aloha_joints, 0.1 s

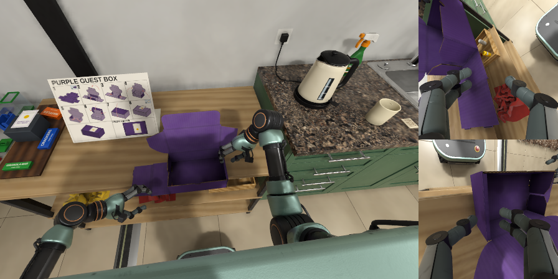R joints 12 -1 102 28 -111 -79, 468 -126 912, 0 45 -89, 1 89 45, 36, tips 0 -27 145, 12 27 147, -12 26 147. L joints -23 31 105 77 -58 -51, 374 216 828, 34 -68 -65, -63 35 -70, 56, tips 0 37 145, 12 -36 147, -12 -36 147. Torso joints 780. Base. Head -7 54. Camera 125 -8 1532, 58 -7 -81, -12 -99 0
[-0.404, 0.534, 1.824, 1.342, -1.007, -0.896, 0.44, 0.000, 0.037, 0.145, 0.012, -0.036, 0.147, -0.012, -0.036, 0.147, 0.207, -0.021, 1.779, 0.480, -1.937, -1.371, 0.29, 0.000, -0.027, 0.145, 0.012, 0.027, 0.147, -0.012, 0.026, 0.147, 0.780, 0.000, 0.000, 0.000, -0.121, 0.942]

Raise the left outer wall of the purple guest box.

[-0.454, 0.567, 1.829, 1.378, -0.932, -1.049, 0.45, 0.000, 0.038, 0.146, 0.012, -0.036, 0.147, -0.012, -0.036, 0.147, 0.190, -0.016, 1.819, 0.542, -1.913, -1.357, 0.38, 0.000, -0.036, 0.145, 0.012, 0.035, 0.147, -0.012, 0.035, 0.147, 0.780, 0.000, 0.000, 0.000, -0.122, 0.942]
